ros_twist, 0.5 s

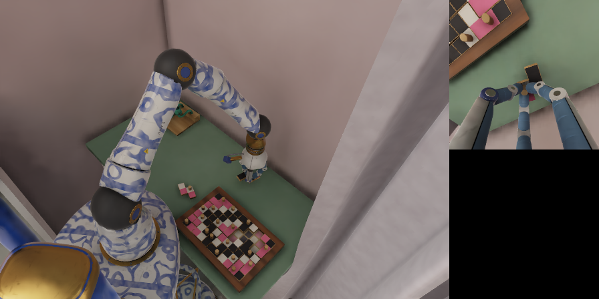R 380 -320 825, 0 0 -100, 98 -21 0, 7, tips 0 -11 146, 11 6 146, -10 5 146. Base. Camera -306 -266 1784, 64 4 -77, 10 -99 3

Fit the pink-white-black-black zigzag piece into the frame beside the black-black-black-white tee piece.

twist: {linear: {x: -0.094, y: 0.013, z: 0.015}, angular: {x: 0.00, y: 0.01, z: -1.36}}
gripper: {position: 0.000}
thumb: {thumb_x: 0.000, thumb_y: 0.000, thumb_z: 0.000}
index: {index_x: 0.000, index_y: 0.000, index_z: 0.000}
middle: {middle_x: 0.000, middle_y: 0.000, middle_z: 0.000}
cmd_vel: {linear: {x: 0.000, y: 0.000}, angular: {z: 0.000}}
